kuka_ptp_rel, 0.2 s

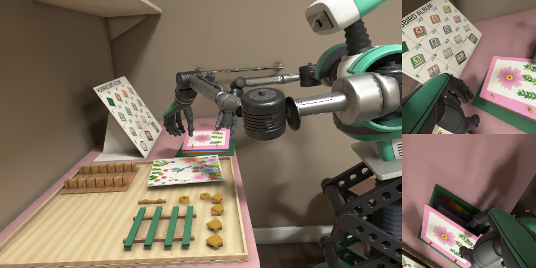R joints 62 79 -49 109 103 -60 118, 544 -249 56, 26 91 -32, 15 -37 -92, 21, tips 15 28 124, 21 65 125, 3 62 125, -13 62 121, -28 64 110. L joints 98 19 -74 76 79 -62 20, 630 -70 98, -12 -17 -98, -78 63 -1, 31, tips 15 -24 124, 21 -70 125, 4 -70 125, -13 -70 121, -28 -73 110. Torso joints 134. Base. Camera 385 1025 385, 17 -95 -26, -99 -16 -7

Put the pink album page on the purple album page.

R: GRIP(16.6)
R: SET_thumb({thumb_x 0.0, thumb_y 1.4, thumb_z 0.9})
R: SET_index({index_x 0.2, index_y -0.5, index_z 0.9})
L: GRIP(31.0)
